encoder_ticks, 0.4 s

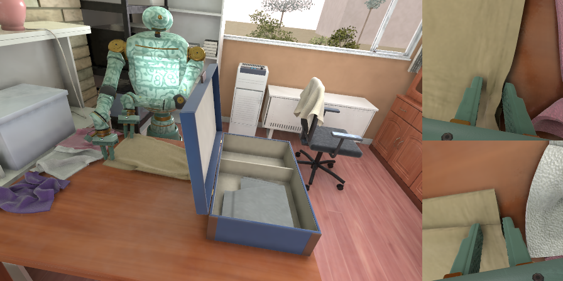R joints 55 3 -24 50 54 -100 -122, 631 -155 16, 16 12 -98, -19 -97 -15, 26. L joints 46 -11 -77 79 47 -116 -76, 421 -121 18, 46 4 -89, -17 -98 -13, 26. Torso joints 320. Base. Camera 1537 282 709, -85 6 -52, 2 100 9
2676,2086,1777,2617,2664,910,663,26,2576,1920,1167,2946,2583,727,1185,26,320,0,0,2048

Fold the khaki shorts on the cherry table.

2667,2088,1789,2619,2680,939,641,18,2576,1911,1164,2923,2585,696,1188,19,319,0,0,2048
